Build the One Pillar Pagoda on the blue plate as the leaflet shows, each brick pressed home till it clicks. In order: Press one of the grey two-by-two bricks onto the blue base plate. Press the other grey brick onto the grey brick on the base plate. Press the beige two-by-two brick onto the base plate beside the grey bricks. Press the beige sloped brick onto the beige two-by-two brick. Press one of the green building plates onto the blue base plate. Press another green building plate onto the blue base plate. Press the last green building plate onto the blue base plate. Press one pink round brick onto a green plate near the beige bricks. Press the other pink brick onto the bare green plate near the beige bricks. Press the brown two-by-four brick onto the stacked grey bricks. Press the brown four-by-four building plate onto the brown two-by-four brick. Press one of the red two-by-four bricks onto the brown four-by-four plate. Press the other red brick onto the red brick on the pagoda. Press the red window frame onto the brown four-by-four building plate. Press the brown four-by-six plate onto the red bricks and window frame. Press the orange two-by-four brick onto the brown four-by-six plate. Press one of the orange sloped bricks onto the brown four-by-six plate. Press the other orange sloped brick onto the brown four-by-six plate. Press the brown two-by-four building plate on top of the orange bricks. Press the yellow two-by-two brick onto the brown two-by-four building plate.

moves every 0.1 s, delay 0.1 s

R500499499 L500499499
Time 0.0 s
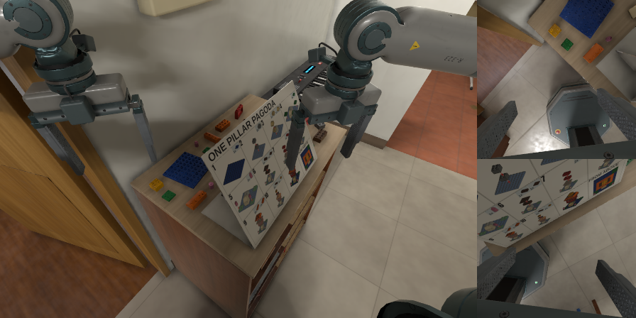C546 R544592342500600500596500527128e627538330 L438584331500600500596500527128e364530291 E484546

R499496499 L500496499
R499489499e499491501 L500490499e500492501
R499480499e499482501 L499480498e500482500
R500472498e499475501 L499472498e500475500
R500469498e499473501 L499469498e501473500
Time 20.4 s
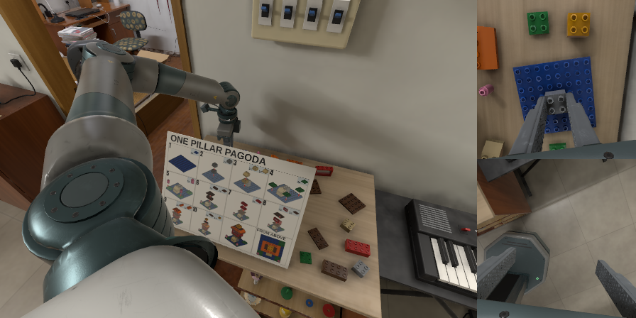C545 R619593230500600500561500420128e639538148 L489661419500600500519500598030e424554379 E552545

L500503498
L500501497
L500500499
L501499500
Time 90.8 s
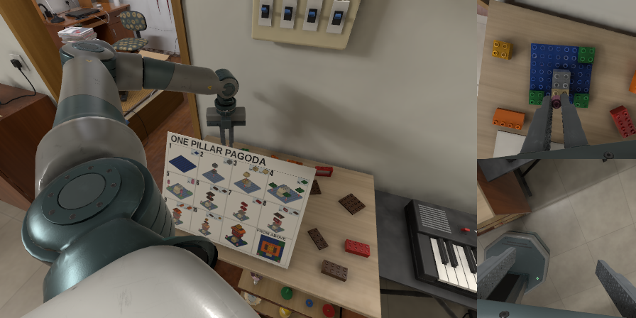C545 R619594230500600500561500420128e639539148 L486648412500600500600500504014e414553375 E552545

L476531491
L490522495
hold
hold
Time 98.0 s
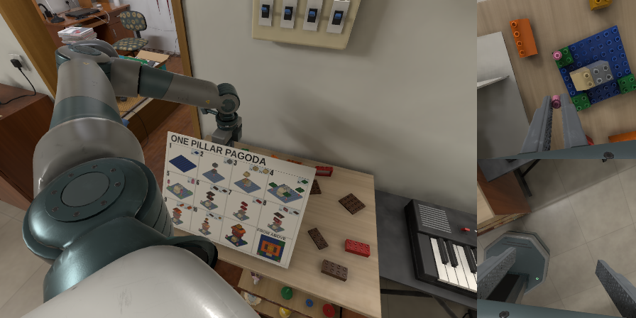C545 R619594230500600500561500420128e639539149 L492651399500600499542501591014e416554376 E552545

L522522508e531503513
L510521503
hold
L500505499
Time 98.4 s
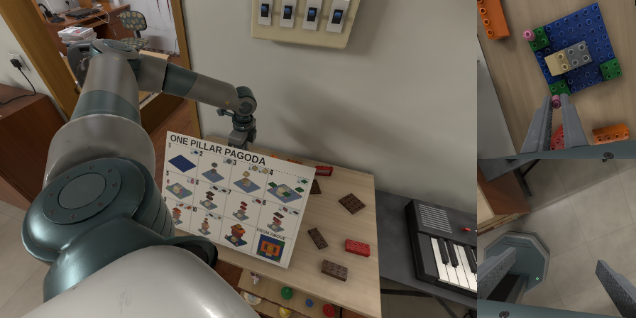C545 R618593230500600500561500420128e638539148 L502657402499600500542501591014e428553381 E552545

hold
hold
hold
L500500499
L500501499
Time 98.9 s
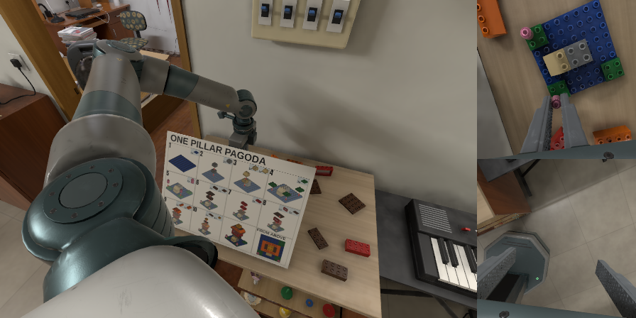C545 R619593230500600500561500420128e639539148 L502659402500600500542500591014e429554381 E552545

L500502499
L500502499
L500502499
L500502499
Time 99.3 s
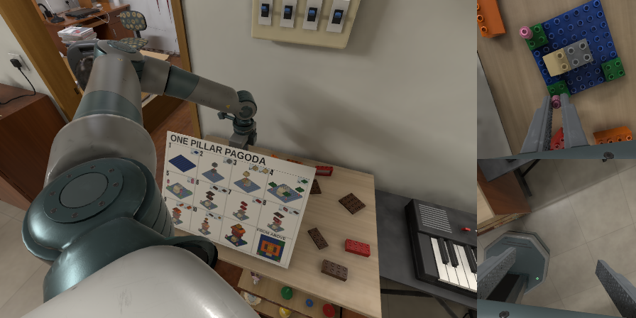C545 R619593230500600500561500420128e639539148 L503660402500600500542500591014e429554382 E552545

L499502498
hold
L500500498
L501499499
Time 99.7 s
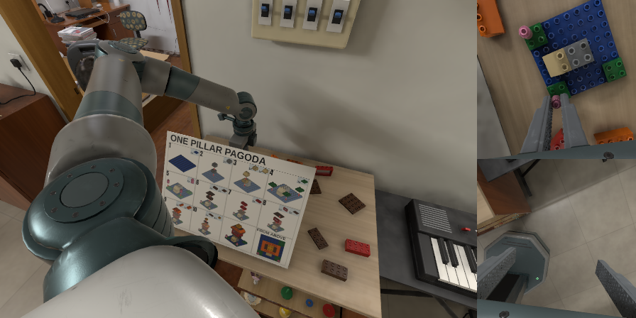C545 R619593230500600500561500420128e639539148 L503660402500600500542500591014e429554382 E552545

L500499500
L499499501
L498499499
L498499498
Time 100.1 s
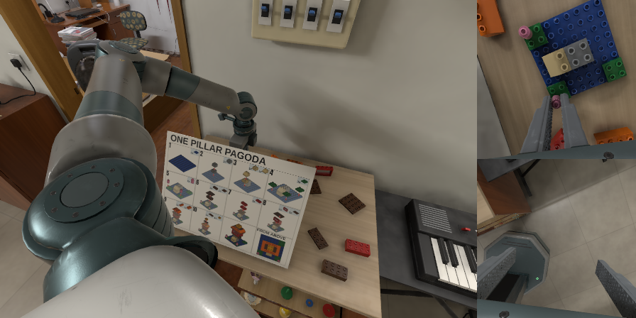C545 R619593230500600500561500420128e639539148 L503660402500600500542500591014e430554382 E552545

L500499497
L502500498
L501502499
L499504500
